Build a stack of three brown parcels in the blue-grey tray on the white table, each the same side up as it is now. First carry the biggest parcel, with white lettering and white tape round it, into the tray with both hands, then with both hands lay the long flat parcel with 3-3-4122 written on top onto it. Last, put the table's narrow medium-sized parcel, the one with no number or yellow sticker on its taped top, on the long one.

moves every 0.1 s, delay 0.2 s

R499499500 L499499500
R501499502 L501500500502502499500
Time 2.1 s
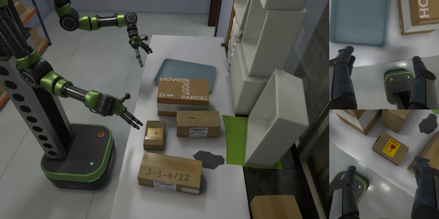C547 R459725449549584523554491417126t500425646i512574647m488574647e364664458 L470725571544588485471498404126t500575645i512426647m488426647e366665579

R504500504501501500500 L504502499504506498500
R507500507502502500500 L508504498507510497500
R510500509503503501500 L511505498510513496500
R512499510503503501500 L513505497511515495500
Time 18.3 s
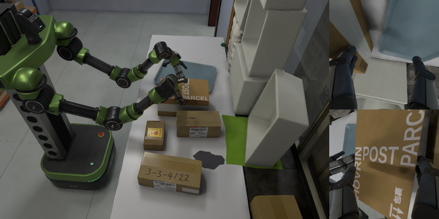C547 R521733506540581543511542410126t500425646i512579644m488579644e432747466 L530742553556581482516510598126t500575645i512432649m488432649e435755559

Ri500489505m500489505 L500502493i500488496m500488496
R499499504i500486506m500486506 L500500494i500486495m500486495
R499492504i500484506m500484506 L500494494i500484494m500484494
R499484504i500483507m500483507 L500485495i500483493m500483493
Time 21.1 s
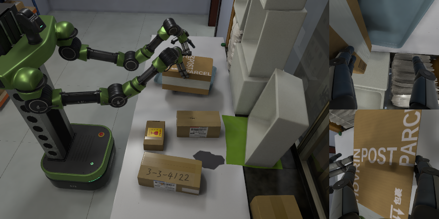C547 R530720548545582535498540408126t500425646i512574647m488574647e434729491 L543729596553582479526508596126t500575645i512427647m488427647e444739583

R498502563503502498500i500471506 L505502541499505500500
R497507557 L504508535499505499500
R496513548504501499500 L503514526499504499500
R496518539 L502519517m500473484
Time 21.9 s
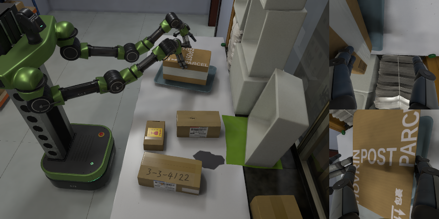C547 R531728577548582532492540409126t500425646i512573647m488574647e430719507 L547736624552582476532507594126t500575645i512426646m488427646e442735601

R496508511 L499510490m500472484
Li500474485
Ri500473506m500469506
hold
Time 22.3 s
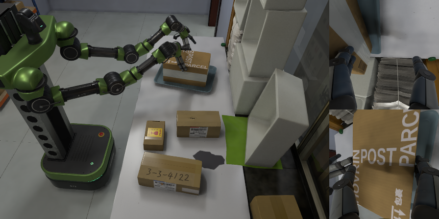C547 R531733578548582531492540409126t500425646i512573647m488574647e429723508 L547742626552582476533507594126t500575645i512426646m488427647e441738602

hold
R495500505 L501500491
R494500500 L502500495
R492500494i500474505m500470506 L504501501
R492499490i500476505m500472506 L505500506i500477486
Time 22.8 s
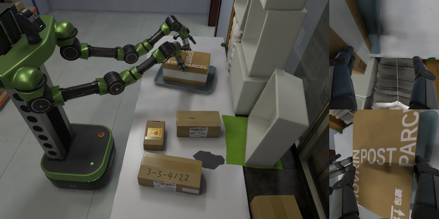C547 R531733578549582531492539408126t500425646i512573647m488573647e429723508 L547742626552582476532507594126t500575645i512425646m488426647e440738602

R491495487i500481504m500476505 L505495510i500481488
R491489486503499500500i500486503m500482504 L505487513i500486491m500483489
R493479488i500493502m500489502 L502477511i500493495m500490493
R495470490i500500501m500496501 L500469507i500501500m500497497
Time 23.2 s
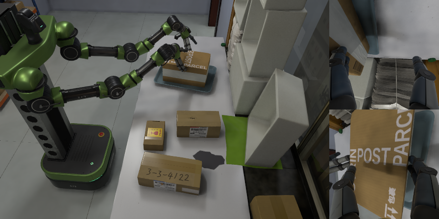C547 R529733575548581532493541409120t500425646i512562650m488562650e429730506 L549743628551582475533508594126t500575645i512414641m488415642e441736603

R497464493i500511498m500503500 L499463505i500515509m500504502
R498463492500499499500i500518495m500512497 L499461502499500500500i500518510m500517510
R503474484495498496500i500516495m500519495 L501465488494499499500i500516508m500519510
R508487474490496493500i500511496m500517495 L503471472489497499500m500516508
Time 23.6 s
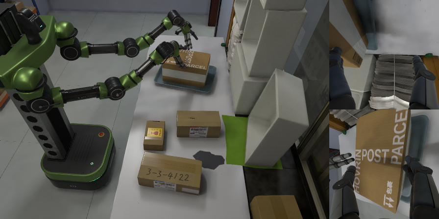C547 R528725571548581534493543410112t500425646i512557652m488553653e429728505 L550735632551582474534508594126t500575645i512410638m488406636e442727606

R513497464486495490500m500512496 L505476457484496499500i500504502
R516501458483494488500 L506477449481495500500
R517502455482493487500 L505476446480495500500m500502501
R516502455481492487500 L504476445480495500500m500501501
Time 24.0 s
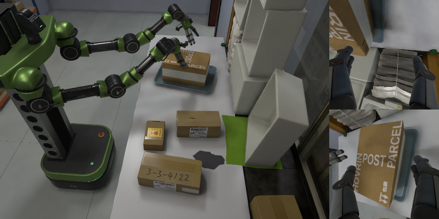C547 R530719565552580529499534406126t500425646i512573647m488571648e431724503 L551725625553579467532517593126t500575645i512425646m488424645e444719604

R516501454481492487500 L503478444480495501500
R516501455482492487500 L503479444480495502500
R516501453482491487500 L503482443480495502500
R515501453482491488500 L503483443480495502500
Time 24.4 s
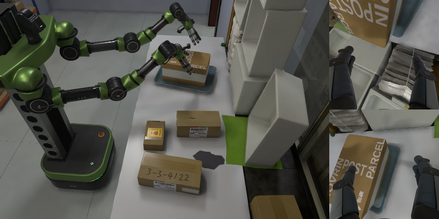C547 R536720551561577519510516402126t500425646i512573647m488574647e433724498 L554718609555571455527536589126t500575645i512425646m488426646e446715599

R515501452482491488500 L503485441480495503500
R515501452482491488500 L503487441481495503500
R514501452482490488500 L502491440481495504500
R513501451482490488500 L502494440481495504500
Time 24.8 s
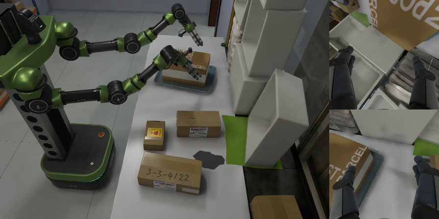C547 R542721534572569509522490403126t500425646i512573647m488574647e435725492 L555711587557559442519559579126t500575645i512426646m488426647e447712593

R513502450482489488500 L502496439481495504500
R512502449482489488500 L502498438481495504500
R511502448482489489500 L502501438481495505500
R510501448482490489500 L501503438481495505500
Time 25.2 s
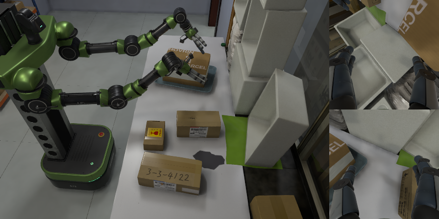C547 R548721518580559505530467411126t500425646i512573647m488574647e436728485 L557709567558547434512575565126t500575645i512426646m488426647e448713586

R509501447482489489500 L500505437481494506500
R507501447482489490500 L499507438481494506500
R505501445481489490500 L497508437481494507500
R503500445481489491500 L496509438481494508500
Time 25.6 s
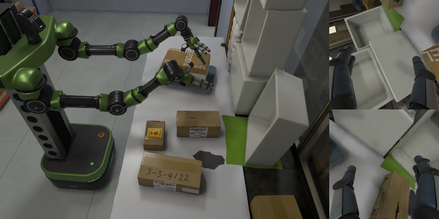C547 R552722500587549504535445424126t500425646i512573647m488574647e437730477 L558709546560536429503588547126t500575645i512426646m488426647e448716577

R501500445481488491500 L495510438481494509500
R500499444481488492500 L494510439481494509500
R498499443481488492500 L491512439481494510500
R496498443481488493500 L490512440481493511500
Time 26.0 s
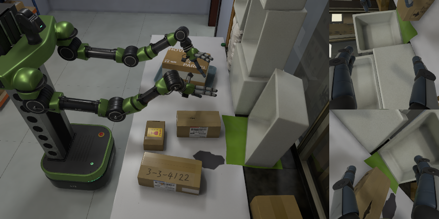C547 R554722482591540507537426443126t500425646i512573647m488574647e437733468 L558712525563525427492596526126t500575645i512426646m488426647e447721568

R493498443481488494500 L488512441482493512500
R491498442480488495500 L487512442482493513500
R488497442480488496500 L484512443482493513500
R486497442480488497500 L483512444482493514500
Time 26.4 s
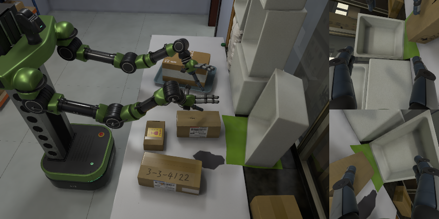C547 R553722463593534512536413467126t500425646i512573647m488574647e436734458 L555716505566517427478598504126t500575645i512426646m488426647e445727559

R484497442480488498500 L481511445483494515500
R482498443480487498500 L480510447484494516500
R480499444481487499500 L479509448484494517500
R478499444481488500500 L477509450485494517500
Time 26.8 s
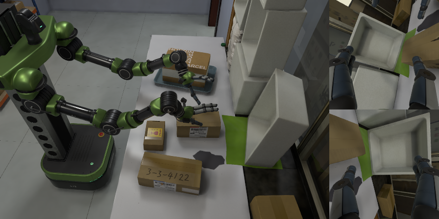C547 R550721443593534517535407493126t500425646i512573647m488574647e434734448 L551720485570514430463591482126t500575645i512426646m488426647e442732551

R477500445481488500500 L476509451485495518500
R476501446481488501500 L475509452485495518500
R474503447481488501500 L474508453486495518500
R473504448481488502500 L473508454486495519500
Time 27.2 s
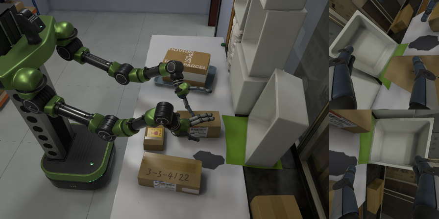C547 R543721424590537523534408519126t500425646i512573647m488574647e432734438 L544724468572516432448578464126t500575645i512426646m488426647e438734543

R472506449481488502500 L471508455487496519500
R472507451481488502500 L470508456487496519500
R472510452480488502500 L470508457487496519500
R472512452480488503500 L469507458487496519500
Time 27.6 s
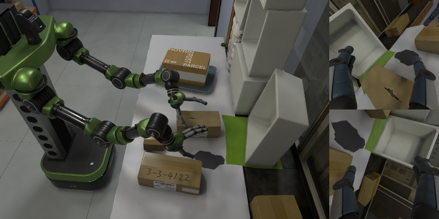C547 R534723406586544527531415543126t500425646i512573647m488574647e428733428 L535727452572521434436557449126t500575645i512426646m488426647e434736535

R472515453480488503500 L468508458487496520500
R471517454480488503500 L467509460487496520500
R471519455480488503500 L467509461487497520500
R471521456480489504500 L467510462488497520500
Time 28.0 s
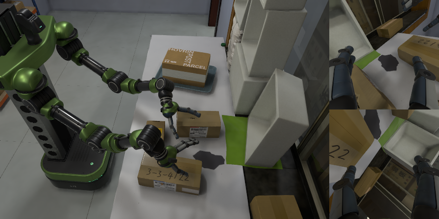C547 R525727390580553528525428565126t500425646i512573647m488574647e424735421 L525730437570527434429534439126t500575645i512426646m488426647e430738529

R471522457479489504500 L467510464488497520500
R471523458479489505500 L466510465488497520500
R471524459480490505500 L466510468489497519500
R473523463481491505500 L468510471490498518500
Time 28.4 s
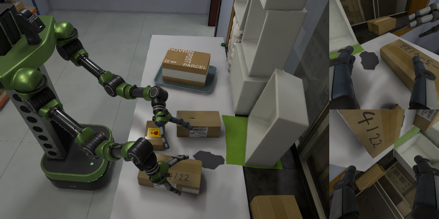C547 R516735374574562525517446583126t500425646i512573647m488574647e419739416 L515734424565534432426507433126t500575645i512426646m488426647e425741523

R474522466483492505500 L471509474491498517500
R477518471484493505500 L474508477492499515500
R479516474486494505500 L477507481493499513500
R482513479488495504500 L480506485494499511500
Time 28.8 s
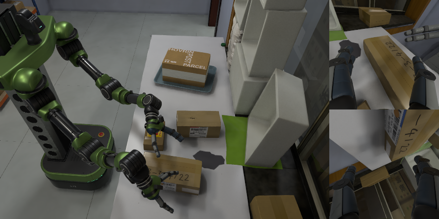C547 R506743361568571518509467594126t500425646i512573647m488574647e414745412 L504738413559539430430483431126t500575645i512426646m488426647e421744519

R488508487 L486504491496499507500
R493503494
L497499500
hold
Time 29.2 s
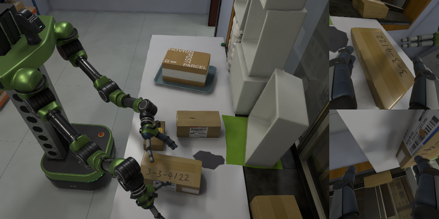C547 R500749353563577512504481598126t500425646i512573647m488574647e410748411 L497740407555542428434469432126t500575645i512426646m488426647e418745517

hold
R499499501
hold
R500499502
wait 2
R500510502499500501500 L500510502500500501500
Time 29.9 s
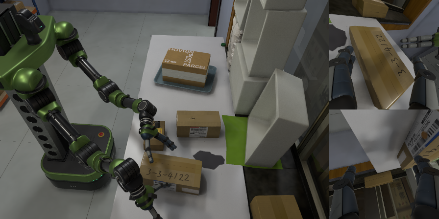C547 R500749352563577512504482598126t500425646i512573647m488574647e410749411 L497741406555542428434468432126t500575645i512426646m488426647e417746517

R500521503 L501521501
R500530505 L501529500
R500531506500500501500 L501530498500499501500
R501525510 L499524494
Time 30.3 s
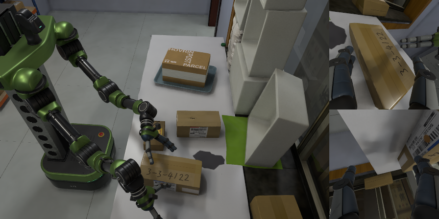C547 R500753353562578511505482598126t500425646i512573647m488574647e410750412 L497745407554543428435467432126t500575645i512426646m488426647e417746517

R501518515 L497517489
R502509518 L496508485
R502504518 L495503484
R502500516 L496500487
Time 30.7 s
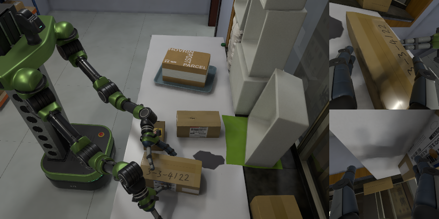C547 R501762356561578511505482598126t500425646i512573647m488574647e409756415 L497753404554543428435467431126t500575645i512426646m488426647e417746517

R502500514i500502499 L496499490i500502501
R502501511i500506498m500506498 L496499493i500506502m500506502
Ri500509497m500509497 Li500509504m500509504
Ri500512496m500512496 Li500512505m500513505
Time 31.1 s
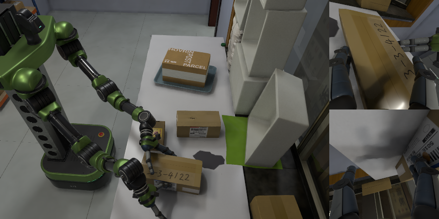C547 R501762359562578511505482598124t500425646i512567649m488567649e409758417 L497753400555543429436467430126t500575645i512419644m488419643e417741514

Ri500514495m500514495 Li500515506m500515506
Ri500516494m500516494 L495499498499503501500i500516507m500517507
Ri500517494m500517494 Li500518507m500518507
Ri500518493m500518493 Li500519508m500519508
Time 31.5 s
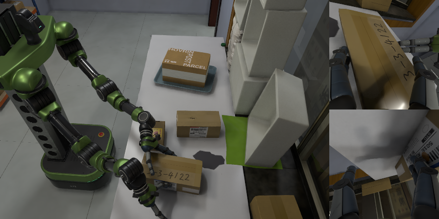C547 R501762360562578511505482598123t500425646i512566649m488566649e409759417 L497753399556544430437468429126t500575645i512418643m488418642e417740513

Ri500519492m500519492 Li500521508m500521508
R502500508i500520491m500520491 Li500522508m500523508
R502495508i500521490m500521490e502496503 L494493497i500523508m500524508e502489498
R503486508i500522490m500522489e502487502 L493484497i500524508m500525509e502480498
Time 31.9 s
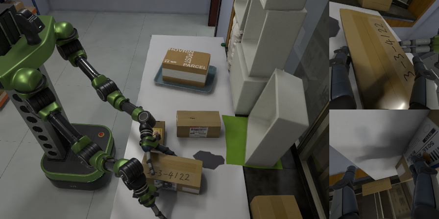C547 R501762360562578511505482598125t500425646i512567649m488567649e409759417 L498753400556544430438468429126t500575645i512419643m488419643e417740513

R503476508i500523489m500524489e503478502 L493474497i500525508m500525509e502471498
R502468508i500524488m500525488e503472501 L491466497i500526508m500527509e501466498
R501468509i500525488m500525488e502471502 L491467497i500527508m500528509e501465498
R502474509i500525488m500526487e502474502 L491473496i500528509m500529509e501466498
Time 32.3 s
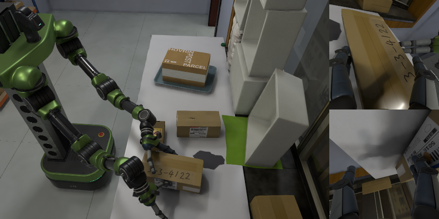C547 R501758359561578510506483598126t500425646i512569649m488568649e409755417 L499749400557545431438468429126t500575645i512421644m488420644e417737513

R503484508i500525487m500526486 L491483495i500528509m500530509
R503493509501498500500i500526486m500527486 Li500529508m500530508
Ri500526485m500527485 Li500529508m500531508
Ri500527485m500528485 Li500530508m500531508
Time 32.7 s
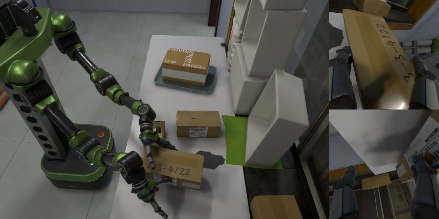C547 R501750359561578510506483598126t500425646i512570649m488570648e409747417 L499742400557545431438468428126t500575645i512422645m488422645e417729513

R503497510m500528484 Li500530508m500532508
Ri500527485m500529484 Li500530508m500532508
Ri500528485m500529483 Li500531508m500533508
Ri500528484m500530483 Lm500533508
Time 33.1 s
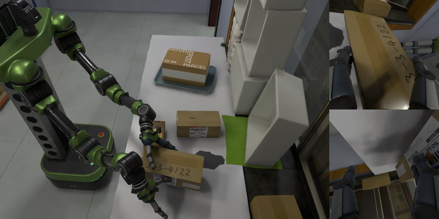C547 R501750359561578510506483598126t500425646i512571648m488570648e409747417 L499742400557545431438468428126t500575645i512423646m488423645e417728513

R504496513 L490495496i500532507m500534508
R507488521i500527483m500528483 L493487504
R511478532i500529481 L496478514i500533507m500535508
R516471545500500499500i500529480 L501470528497506500500m500536508
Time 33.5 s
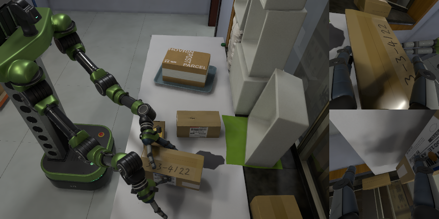C547 R501750359561578510506483598126t500425646i512574649m488574647e409747417 L499741401557545432439468428126t500575645i512424646m488423645e417729514

R519469555i500529479m500527484 L506468538
R522470564501500500500i500528479m500526485 L509469546498507501500i500532507m500536507
R523470570501500500500i500526481 L511470551
R523472574i500523482m500523486 L512471553
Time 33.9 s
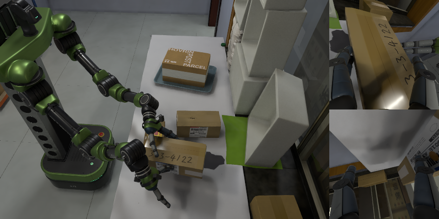C547 R504742370562578509506483598126t500425646i512576647m488577645e412745420 L503733413557544431438468428126t500575645i512425646m488424646e418735519

R523473576i500520484m500522487 L512474555i500532507
R522475577i500516486m500522487 L512475556m500535507
R522477577i500516488m500524487 L512477557i500530507
R521479577501497500500i500517490 L511479558498504500500
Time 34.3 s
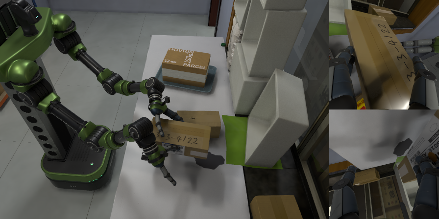C547 R510734387561578509508483598126t500425646i512575645m488575646e419744429 L508725431556545431438468429126t500575645i512427647m488427647e423740528

R521480578i500515493m500527485 L511481559i500527506m500531506
R520482579501497500500i500515494m500528484 L510483560498503500500m500529506
R520483580501497500500i500515495m500529483 L510484560i500524505
R519485580501496500500i500515496 L509485560498503500500m500527505
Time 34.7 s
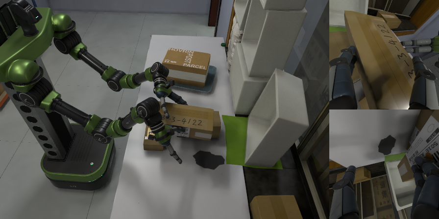C547 R518727412561578510507483598126t500425646i512572643m488571648e425741441 L515718455557545431438468428126t500575645i512430648m488430648e428743538

R518485580i500515496m500530482 L509486560498502500500i500522505m500526505
R517487580501496500500i500516495 L508488561m500525505
R516488580501496500500i500519493m500531482 L508489561498502500500i500521505
R516488580500496499500 L507490562498502500500i500520504m500524505
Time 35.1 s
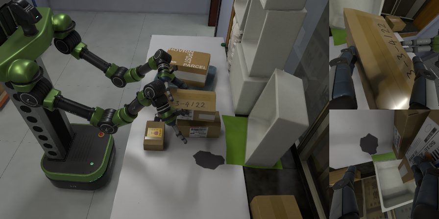C547 R523723435561578511505482598126t500425646i512571645m488571648e430738453 L520713478559545433440469427126t500575645i512430648m488430648e431745550

R515489581500496499500i500519492m500531481 L506491561498502501500i500519504m500523505
R513490582501496499500 L505492561498502501500i500519504
R512490581501496499500 L505492561498502501500i500518505m500523506
R511491581501496500500 L504492561498502500500m500523506
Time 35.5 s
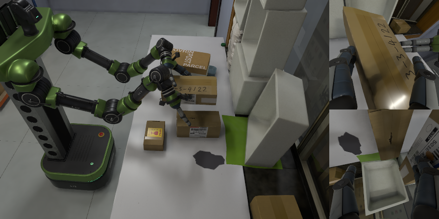C547 R529720458561579512502483599126t500425646i512574647m488574647e433733466 L523710501560545434442469425126t500575645i512429647m488428647e434746561

R510491581501496500500 L504493561498502500500i500519505
R508491581502496500500 L503494562498502500500
R506491581502496499500 L502494562i500520506
R503492581i500516491 L501494562m500525506
